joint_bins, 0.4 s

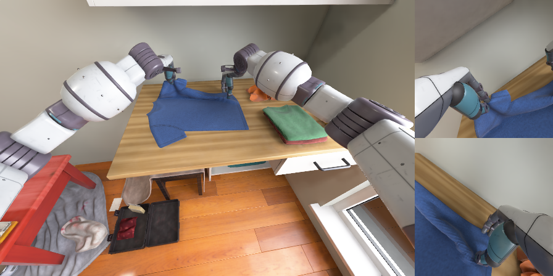R joints 112 27 -69 68 56 -63 28, 1015 -115 829, 3 2 -100, 98 22 4, 52, tips 21 21 153, 30 94 155, 6 94 154. L joints 101 40 -56 98 23 -66 52, 962 183 930, 46 1 -89, -89 -1 -46, 0, tips 21 -46 153, 32 -62 155, 5 -61 153. Torso joints 279. Base. Head 0 46. Camera 259 0 1229, 69 0 -72, 0 -100 0

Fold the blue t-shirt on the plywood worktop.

126 128 128 127 127 130 128 113 128 128 128 128 128 128 128 128 128 128 128 128 128 128 128 128 0 128 128 128 128 128 128 128 128 128 128 128 128 128 128 128
